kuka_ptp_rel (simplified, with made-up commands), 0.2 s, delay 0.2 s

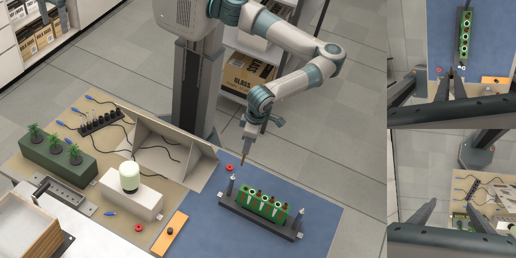R joints 112 59 -91 117 -71 101 -120, 494 -322 439, 0 0 -100, 0 100 0, 90. L joints 94 84 -94 108 91 -90 -51, 468 549 269, -1 -2 -100, 97 25 -2, 12. Torso joints 814. Base. Camera 1415 825 1414, -59 -31 -74, -54 84 7

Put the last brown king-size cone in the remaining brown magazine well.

R: PTP_REL {A1 0.09, A2 0.02, A3 0.04, A4 0.04, A5 0.09, A6 0.06, A7 0.04}
L: PTP_REL {A1 -0.17, A2 -1.07, A3 -0.92, A4 -3.19, A5 0.40, A6 1.12, A7 -2.70}
L: GRIP(9.4)
